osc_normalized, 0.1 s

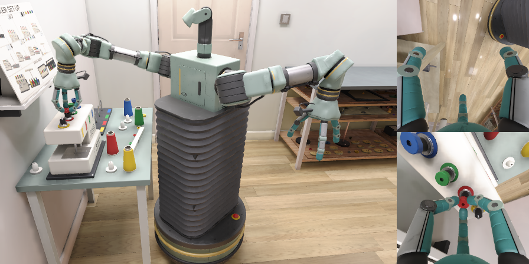R 562 -237 261, 12 -13 -98, 32 94 -9, 19, tips 0 -16 145, 15 9 146, -15 10 146. L 163 587 277, 0 0 -100, 0 -100 0, 142, tips 0 82 147, 71 -41 147, -71 -41 147. Base. Camera 989 814 698, -67 -58 -46, -66 75 3

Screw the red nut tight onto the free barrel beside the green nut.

[0.000, 0.000, 0.000, 0.000, 0.000, 0.000, 0.95, 0.000, 0.000, 0.000, 0.000, 0.000, 0.000, 0.000, 0.000, 0.000, 0.000, 0.000, 0.000, 0.000, 0.000, 0.000, -1.00, 0.000, 0.000, 0.000, 0.000, 0.000, 0.000, 0.000, 0.000, 0.000, 0.000, 0.000, 0.000]
